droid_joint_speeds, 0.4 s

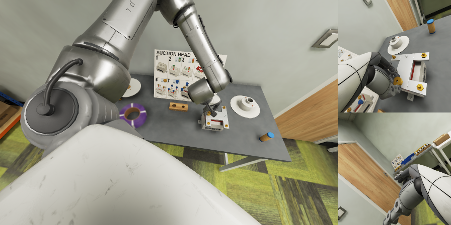R joints 165 91 113 140 -61 -88 -116, 378 -477 326, 94 30 -17, 31 -95 7, 104, tips 9 -10 133, 25 112 135, 7 113 135, -11 113 131. L joints 105 45 -116 125 -139 52 -72, 502 86 115, 0 1 -100, -95 32 0, 13, tips 16 -34 134, 25 -67 135, 6 -59 133, -11 -46 60. Torso joints 784. Base. Head 38 57. Camera 109 45 619, 43 34 -84, 62 -79 0

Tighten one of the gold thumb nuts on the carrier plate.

[-0.01, 0.02, -0.01, 0.00, -0.01, -0.01, -0.01, 0.00, 0.000, 0.000, 0.000, 0.000, 0.000, 0.000, 0.000, 0.000, 0.000, 0.000, 0.000, 0.000, 0.16, 0.12, -0.39, -0.30, 0.00, -1.46, -1.35, 1.00, -0.002, -0.001, 0.000, 0.001, 0.002, 0.000, 0.001, -0.005, 0.002, 0.000, 0.000, 0.000, 0.005, 0.000, -0.001, -0.002, 0.00, 0.00]
